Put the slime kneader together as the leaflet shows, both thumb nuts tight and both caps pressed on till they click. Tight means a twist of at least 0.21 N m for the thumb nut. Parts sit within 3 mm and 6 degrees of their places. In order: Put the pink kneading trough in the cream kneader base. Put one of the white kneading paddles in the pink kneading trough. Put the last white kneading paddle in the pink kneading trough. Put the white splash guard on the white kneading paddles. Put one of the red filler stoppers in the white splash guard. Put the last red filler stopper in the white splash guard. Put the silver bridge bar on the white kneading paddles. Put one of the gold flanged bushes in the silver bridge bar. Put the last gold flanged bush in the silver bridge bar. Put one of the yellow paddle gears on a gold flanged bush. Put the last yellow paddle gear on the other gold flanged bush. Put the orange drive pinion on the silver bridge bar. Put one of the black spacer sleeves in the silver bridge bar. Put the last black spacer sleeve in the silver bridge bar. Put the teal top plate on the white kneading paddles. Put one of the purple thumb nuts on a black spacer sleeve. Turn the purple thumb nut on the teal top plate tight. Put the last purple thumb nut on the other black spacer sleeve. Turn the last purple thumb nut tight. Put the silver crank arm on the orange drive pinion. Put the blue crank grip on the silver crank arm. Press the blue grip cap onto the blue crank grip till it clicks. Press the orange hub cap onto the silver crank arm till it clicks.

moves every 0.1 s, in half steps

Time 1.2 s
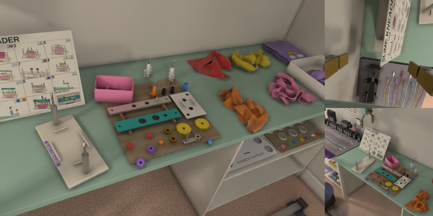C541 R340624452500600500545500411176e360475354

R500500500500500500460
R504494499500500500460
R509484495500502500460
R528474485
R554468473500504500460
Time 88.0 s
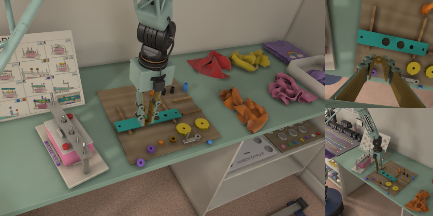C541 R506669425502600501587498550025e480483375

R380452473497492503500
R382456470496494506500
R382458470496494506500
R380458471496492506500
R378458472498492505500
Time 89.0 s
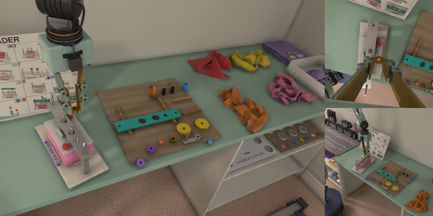C541 R448650411502600501580498560025e439459361

R439496485498498505500
R463506493
R482512498
R496510500
R500504500
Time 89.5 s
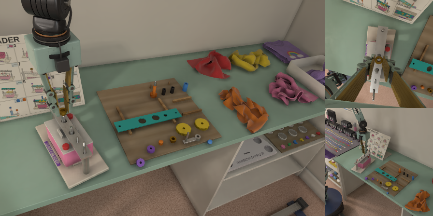C541 R441652409500600500580500560025e435459362

hold
hold
R498506501
R498514501
R499520503
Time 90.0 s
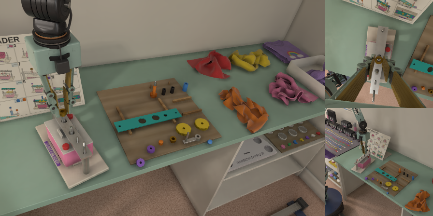C541 R441653410500600500580500560025e435460363

R500520500
R500526500
R500532500
R500530500
R499522498
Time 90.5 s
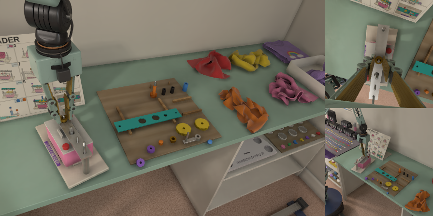C541 R441660410500600500580500560025e436465369

R500514500
R500512500
R500508500
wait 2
R500502500500500500512
hold
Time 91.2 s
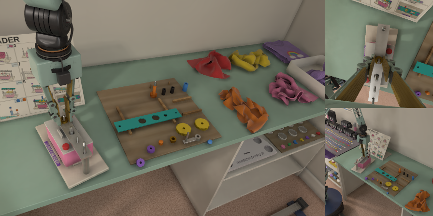C541 R441662410500600500580500560025e436466371

hold
hold
hold
hold
R500494500
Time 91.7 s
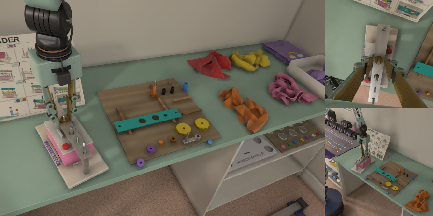C541 R441663410500600500580500560037e436466371

R500482500
R502466499
R502452499500498500500
R519446504500496500503
R545452506500494500500
